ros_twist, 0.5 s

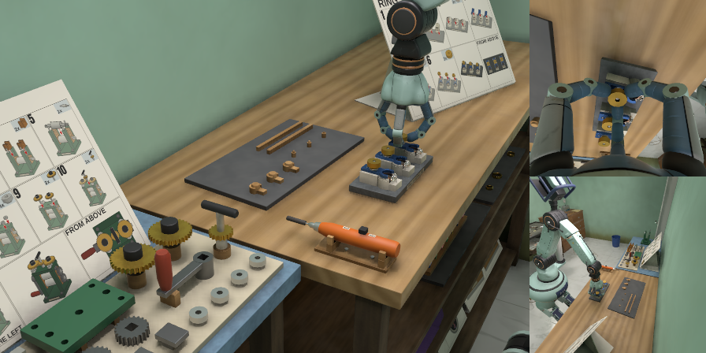R 391 -20 48, 1 0 -100, -95 30 -1, 23, tips 0 -19 133, 16 10 133, -17 9 133. Base. Camera -15 1125 584, 48 -75 -46, -85 -53 -2

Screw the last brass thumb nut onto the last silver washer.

twist: {linear: {x: 0.000, y: 0.000, z: -0.001}, angular: {x: 0.00, y: 0.00, z: -0.59}}
gripper: {position: 0.005}
thumb: {thumb_x: 0.000, thumb_y: 0.011, thumb_z: -0.006}
index: {index_x: -0.016, index_y: -0.009, index_z: -0.011}
middle: {middle_x: 0.017, middle_y: -0.010, middle_z: -0.011}
cmd_vel: {linear: {x: 0.000, y: 0.000}, angular: {z: 0.000}}
